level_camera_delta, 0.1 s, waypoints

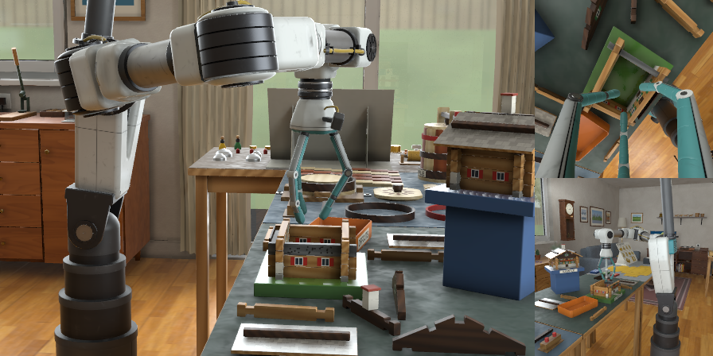R 84 302 1467, 0 100 0, -100 0 9, 52, tips 0 -15 200, 35 20 200, -35 20 199. Base. Camera 425, 0 16 99, 100 -1 0

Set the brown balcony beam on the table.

R501505497499500500499t500500500i501501500m499501500 B500501500
